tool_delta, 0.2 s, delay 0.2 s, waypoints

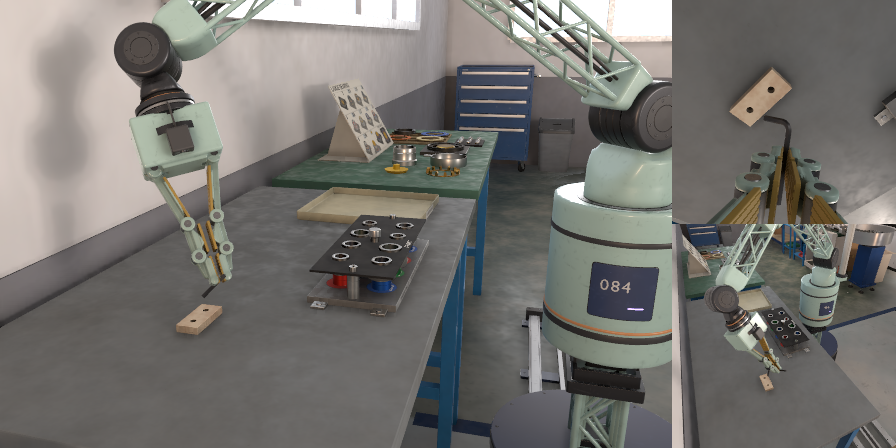R -179 322 855, 31 88 -36, 91 -17 38, 5. Base. Camera 1218, 0 29 96, 100 1 0

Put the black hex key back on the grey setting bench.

R507399509518526432495 B500500500
